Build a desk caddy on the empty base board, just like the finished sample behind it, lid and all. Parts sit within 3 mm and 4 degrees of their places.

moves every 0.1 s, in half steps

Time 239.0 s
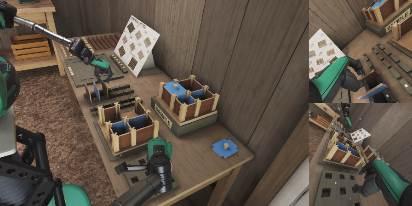C537 R507646365501594535501465594019t515523625i515571625m506543574r490541566l479539559e458578268 L439651489500600500412500453018t515470625i524437625m507436625r490460566l479461559e338572487

L501530503
L500526500
L500520500
L500510500
hold
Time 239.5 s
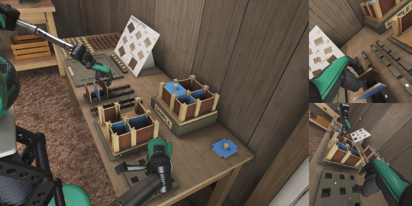C537 R507646366501594535501465594019t515523625i515571625m506543574r490541566l479539559e458578268 L440656490499600500412499453018t515470625i524437625m507436625r490460566l479461559e340574487

hold
L500500500t500497500i499502500m500503500
Lt500494500i499504500m500505500
Li500504500m500505500
Lt500495500i500504500m500505500
Lt500495500i500504500m500505500
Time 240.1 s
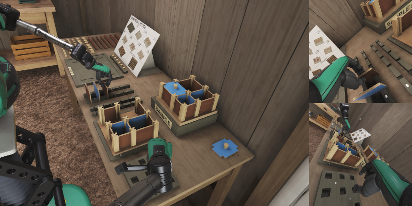C537 R507646366501594535501465594019t515523625i515571625m506543574r490541566l479539559e458578268 L440656490499600500412499453006t515463625i524441625m507443625r490460566l479461559e340575487

Lt500495500i500505500m500505500
Lt500500499i500505500m500501500
Lt500500499
Lt501491497i499502499m499504498
Lt501484496i499503498m499507497r500500497l500500498
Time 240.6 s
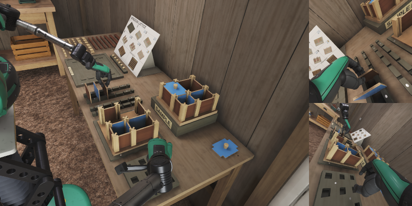C537 R507646366501594535501465594019t515523625i515571625m506543574r490541566l479539559e458578268 L440656490499600500412499453003t515462624i524445626m506445626r490460566l479461559e340574487

Lt502481494i499505497m499508496l501500497
L498494499t502484494i499507497r500500497
L498486499t501485495r500500497l501499498
L500474500r500500497l500500498
L503466499500502500500m499509496r500500497l500500498
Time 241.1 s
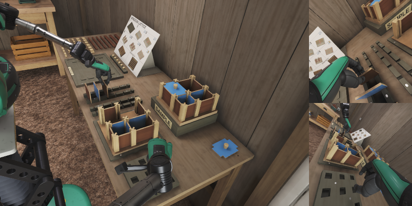C537 R507646366501594535501465594019t515523625i515571625m506543574r490541566l479539559e458578268 L440653490499600500412499453001t515460625i524444625m506444626r490460561l479460555e340573487

L510466490498512503500
L520470477497524510500r500499497l500499498
L531474467495532513500
L535480463495534513500e542502508
L536482461497536514500r500499498l500499498
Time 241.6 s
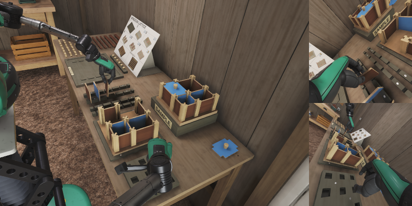C537 R507646366501594535501465594019t515523625i515571625m506543574r490541566l479539559e458578268 L446646483490599498404490474001t515461625i524444625m506445626r490459558l479459553e345573488

L535480460498536515500
L534480457499536513500
L536482458499536513500r499498499
L536482458499534513500
L536482458501534514500
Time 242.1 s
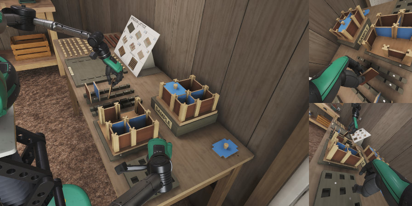C537 R507646366501594535501465594019t515523625i515571625m506543574r490541566l479539559e458578268 L454642472477597503403477506001t515461625i524444625m506445626r490457556l478458551e359575488

L534480457502536513500
L534480457504536514500
L534482457504534514500
L534482457505534512500
L534482457505536512500
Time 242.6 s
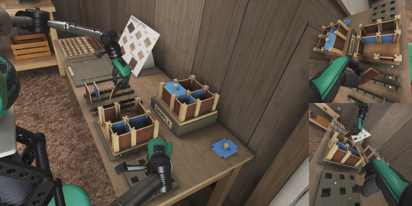C537 R507646366501594535501465594019t515523625i515571625m506543574r490541566l479539559e458578268 L463637461469594515413465534001t515461625i524444625m506445626r490457556l478458551e375576485

L534482457506536513500
L534484457508534514500
L533484454509534512500
L533482454508536509500e566486469
L532482456508536509500e563482467
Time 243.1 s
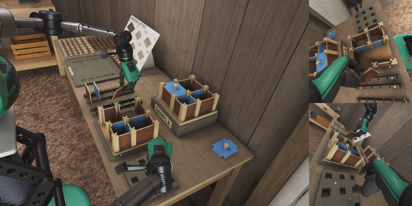C537 R507646366501594535501465594019t515523625i515571625m506543574r490541566l479539559e458578268 L472632450466588532432453557001t515461625i524444625m506445626r490457556l478458551e393575478

L532482456511534509500
L530486455511534509500
L529490457509534508500
L527494460509532508500
L521502468509526505500
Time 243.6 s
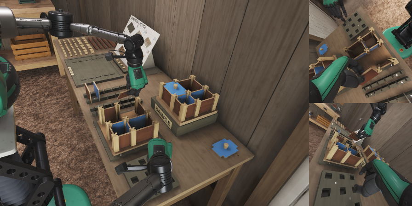C537 R507646365501594535501465594019t515523625i515571625m506543574r490541566l479539559e458578268 L480630440472582549455443569001t515461625i524444625m506445626r490457556l478458551e407572468

L514508480508518502500
L507514492504510500500
L502514497
hold
hold
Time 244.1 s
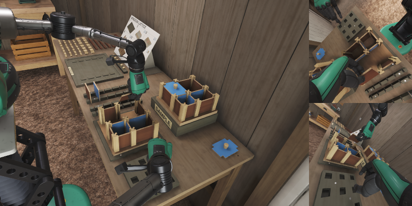C537 R507646366501594535501465594019t515523625i515571625m506543574r490541566l479539559e458578268 L481632438474581553460441570001t515461625i524444625m506445626r490457556l478458551e411573464

hold
Li498508497
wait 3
L498504499501504503500
L496508495502506504500
L496508495
L498506496
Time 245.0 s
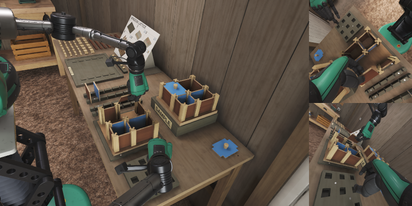C537 R507646366501594535501465594019t515523625i515571625m506543574r490541566l479539559e458578268 L480633438475580555463440570001t515461625i524444625m506445626r490457556l478458551e411573463

L498506499500502500500
L498508499501502498500
L497506498
L495502497
L497502498499498502500
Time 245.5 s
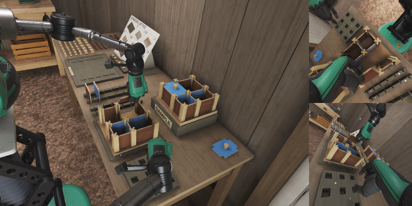C537 R507646366501594535501465594019t515523625i515571625m506543574r490541566l479539559e458578268 L480635437476580555463440570001t515461625i524444625m506445626r490457556l478458551e411574464

L502502501497498505500
L504504500496498507500
L506502501496500507500
L503500502495500501500
L500498504492500498500
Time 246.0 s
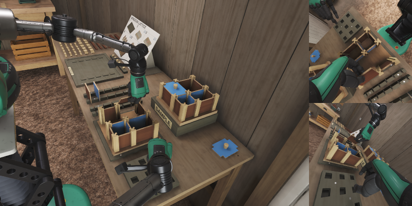C537 R507646365501594535501465594019t515523625i515571625m506543574r490541566l479539559e458578268 L481636438472580553465440572001t515461625i524444625m506445626r490457556l478458551e412574462

L495494509488500493500
L493492512483500490500
L490490517474500485500
L488488521469500482500e445510547
L488488525465500480500e441512547
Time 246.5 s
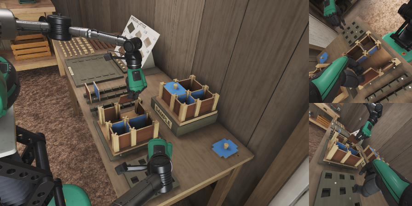C537 R507646365501594535501465594019t515523625i515571625m506543574r490541566l479539559e458578268 L479634440481591537459458581001t515461625i524444625m506445626r490457556l478458551e403576470

L485490526465500480500
L484494528465500480500
L485498526467500481500
L487508523471500483500
L490514517477500487500
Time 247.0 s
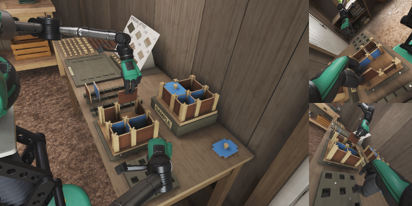C537 R507646366501594535501465594019t515523625i515571625m506543574r490541566l479539559e458578268 L476634446497600508455491589001t515461625i524444625m506445626r490457556l478458551e388582479

L494512510487500495500
hold
hold
L499498497500500500500
hold
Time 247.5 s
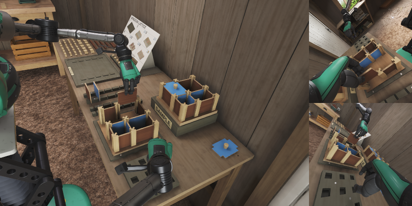C537 R507646365501594535501465594019t515523625i515571625m506543574r490541566l479539559e458578268 L476635447500600502455498589001t515461625i524444625m506445626r490457556l478458551e386584479

hold
hold
L500516500498500499500
L500534500498498496500
L498554499t500485494i498508497m500509495
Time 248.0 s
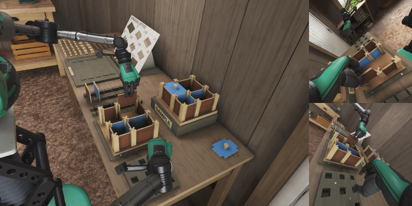C537 R507646365501594535501465594019t515523625i515571625m506543574r490541566l479539559e458578268 L476640446501600501454500589001t515461625i524444625m506445626r490457556l478458551e385585479

L498562499
L500560500
L500550500e505512491
L500534500
L500520500t500489496i499506498m500506497
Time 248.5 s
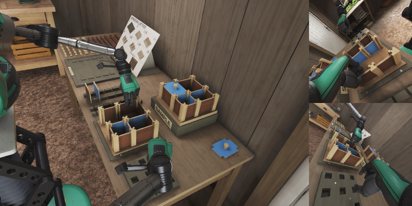C537 R507646366501594535501465594019t515523625i515571625m506543574r490541566l479539559e458578268 L475653447501600501454500589001t514461624i524445625m506445625r490457556l478458551e385590477

L498510499t500496499i500502499m500502499
Lt500501500i500499500m500499500
Lt500501500i500498500
Lt500502500i500498500m500498500
Lt500502500i500498500m500498500
Lt500506500i500495500m500494500r500501501l500501501
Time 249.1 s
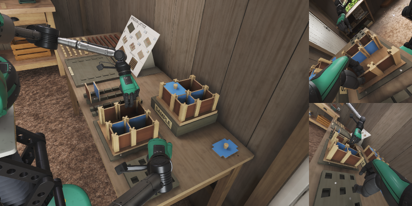C537 R507646366501594535501465594019t515523625i515571625m506543574r490541566l479539559e458578268 L475654446501600501454500589007t514464625i524442625m506442626r490457556l478458551e385590476

Lt500506500i500495500m500494500r500501502l500500503
Lt501505500r500502506l500501503
Lt501502500r500501504l501502506
Lr500503504
Lr500502503l500500503
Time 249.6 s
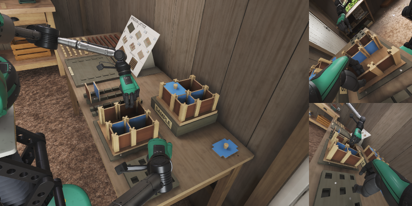C537 R507646366501594535501465594019t515523625i515571625m506543574r490541566l479539559e458578268 L475653446501600501454499589018t515470625i524437625m506437626r490460561l478461557e385590476

L500498500r500501503l500500502
L500492500
L500482500
L500462500r500499501l501500501
L498450503500498500500r500499501
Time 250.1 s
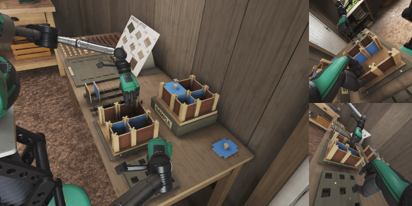C537 R507646366501594535501465594019t515523625i515571625m506543574r490541566l479539559e458578268 L475650446502600501454500589018t515470625i524437625m506437626r490461565l478461559e385589477

L486460513500484500500r500499501
L471482523499470502500
L460496530499462502500r500500501
L459502532500462500500
L460504530500462500500
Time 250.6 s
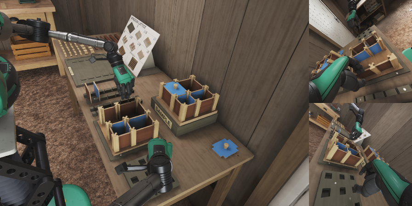C537 R507646366501594535501465594019t515523625i515571625m506543574r490541566l479539559e458578268 L468645452501600502434499575018t515470625i524437625m506437626r490460566l479461560e372586483

L462504531500462500500
L462502531499462502500
L462502531497462501500e442476513
L462504531498462499500
L461504533500460500500
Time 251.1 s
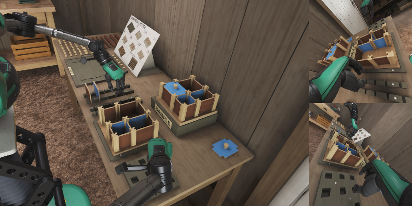C537 R507646366501594535501465594019t515523625i515571625m506543574r490541566l479539559e458578268 L458645460501600501412500548018t515470625i524437625m506437626r490460566l479461560e357581487

L459504532500460500500
L462504531500462500500
L462502531500462500500
L462504531499462502500
L462502531499462502500
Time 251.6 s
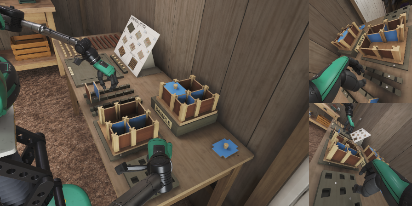C537 R507646366501594535501465594019t515523625i515571625m506543574r490541566l479539559e458578268 L448646469500600501401500515018t515470625i524437625m506437626r490460566l479461560e344576487

L462504529500462500500
L462502531500460500500
L462504531500460500500
L462504531500462500500
L462504531498462499500
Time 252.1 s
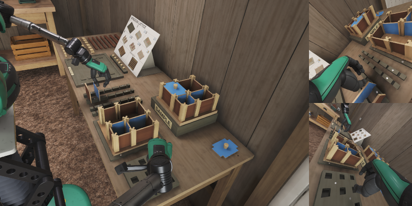C537 R507646366501594535501465594019t515523625i515571625m506543574r490541566l479539559e458578268 L438647477500600501402501481018t515470625i524437625m506437626r490460566l479461560e335571486

L462502529497462501500
L464504526499466502500
L474504522500472500500
L479506516500478500500
L490508510
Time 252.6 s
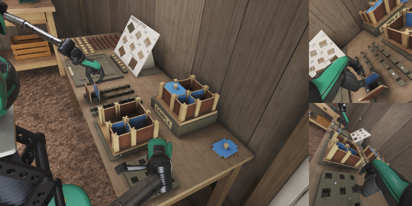C537 R507646366501594535501465594019t515523625i515571625m506543574r490541566l479539559e458578268 L430648483501600500411501455018t515470625i524437625m506437626r490460566l479461560e330567485

L496512502
L500510500
hold
hold
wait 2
L499512502502498501500
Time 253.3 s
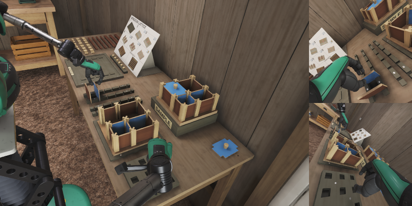C537 R507646366501594535501465594019t515523625i515571625m506543574r490541566l479539559e458578268 L430650483500600500411500454018t515470625i524437625m506437626r490460566l479461560e331568485

L497522505502496501500
L497528505
L499524502
L500518500
L500510500
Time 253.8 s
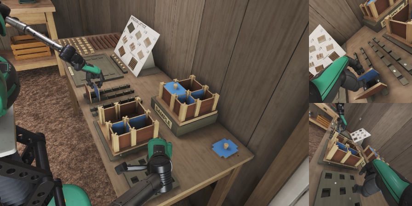C537 R507646366501594535501465594019t515523625i515571625m506543574r490541566l479539559e458578268 L429656484500600501412500452018t515470625i524437625m506437626r490460566l479461560e332571485

L500504500
hold
hold
Lt500496500i500502501m500504500
Lt500494500i500504501m500506500
Lt500494500i500505500m500506500
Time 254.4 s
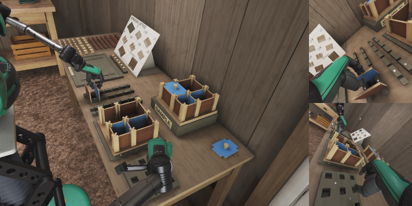C537 R507646366501594535501465594019t515523625i515571625m506543574r490541566l479539559e458578268 L429657484500600501412500452013t515467625i524439626m506440626r490460566l479461560e332571485

Lt500494499i500507499m500506499
Lt500494499i500507499m500506499
Lt500495500m500506500
Lt500497499i499501499m500501499
L500500500t501491497i499502499m499503498r500499498l500500498
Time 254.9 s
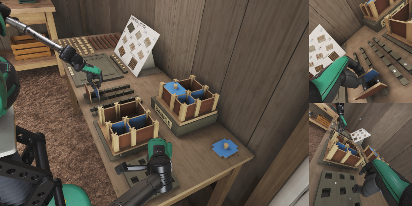C537 R507646366501594535501465594019t515523625i515571625m506543574r490541566l479539559e458578268 L429656484500600501412500452003t515463625i524445625m507445626r490460566l479461560e332571485

Lt502486494i498504498m499505496r500500497
Lt502486495i499506498m499507497r500500497l501500497
Lt501486495i498508497m500508496r500500497
L500494500r500500497l501500497
L500486500r500500497
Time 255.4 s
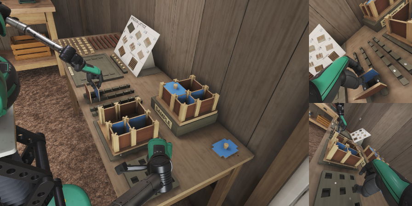C537 R507646366501594535501465594019t515523625i515571625m506543574r490541566l479539559e458578268 L429656484500600501412500452002t515461624i523445625m507445625r490460562l479461556e332571485

L500474500i499507498r500500497l500500498
L500464500499500502500m499507497r500499497l500500498
L504454498497500505500
L509446492495500509500r500499498l500499498
L526436478494500515500
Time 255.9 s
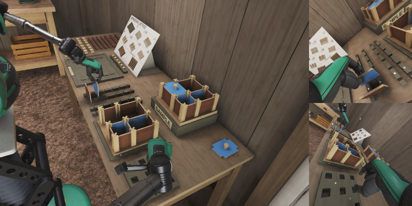C537 R507646366501594535501465594019t515523625i515571625m506543574r490541566l479539559e458578268 L430646484497600499412497452001t515461624i524445626m507445625r490459558l479460553e331568485

L543430460491500520500
L563436442490500522500r499499499l500499499e585538517
L574450432490500522500
L579464426489500524500
L581474422489500524500r500498499l500499499
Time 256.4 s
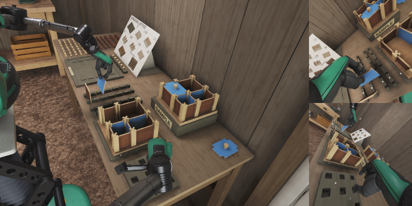C537 R507646366501594535501465594019t515523625i515571625m506543574r490541566l479539559e458578268 L445632469478597490415476453001t515461624i524445626m507445625r490458557l478459552e353577488

L584478421489500524500
L582482420490500522500
L582484420490500522500
L582486420490498522500
L582490420488498521500
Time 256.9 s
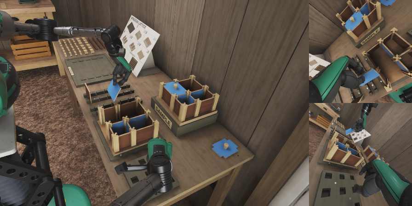C537 R507646366501594535501465594019t515523625i515571625m506543574r490541566l479539559e458578268 L466627448459589481423455456001t515461624i524445626m507445625r490457556l478458551e388583478

L578500425489500519500e607490434
L562516441491500516500
L542526459493500512500
L521526480496500507500
L507518495
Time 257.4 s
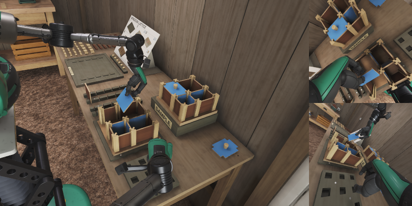C537 R507646365501594535501465594019t515523625i515571625m506543574r490541566l479539559e458578268 L479631434447581475430441459001t515461624i524445626m507445625r490457556l478458551e407583464

L499510502
hold
L500500500
hold
hold
